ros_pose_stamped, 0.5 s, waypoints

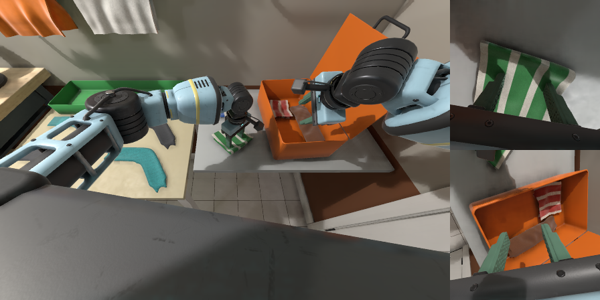R 550 -168 988, 51 9 -86, 84 18 52, 50. L 560 30 796, 0 -1 -100, -81 58 -1, 60. Base. Head 9 57. Camera 181 11 1300, 53 9 -84, 16 -99 0
right_pose: {position: {x: 0.5500, y: -0.1676, z: 0.9878}, orientation: {x: 0.607, y: 0.748, z: 0.203, w: 0.175}}
right_gripper: {position: 0.0500}
left_pose: {position: {x: 0.5603, y: 0.0298, z: 0.7958}, orientation: {x: 0.458, y: -0.889, z: 0.003, w: 0.000}}
left_gripper: {position: 0.0604}
base: {forward: 0.0000, left: 0.0000, turn_left: 0.000}
head: {pan: 0.160, tilt: 0.999}

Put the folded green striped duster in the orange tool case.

right_pose: {position: {x: 0.5505, y: -0.1678, z: 0.9881}, orientation: {x: 0.604, y: 0.752, z: 0.201, w: 0.171}}
left_pose: {position: {x: 0.5548, y: 0.0306, z: 0.7938}, orientation: {x: 0.599, y: -0.801, z: 0.002, w: 0.000}}
base: {forward: 0.0005, left: 0.0001, turn_left: 0.000}
head: {pan: 0.160, tilt: 0.998}
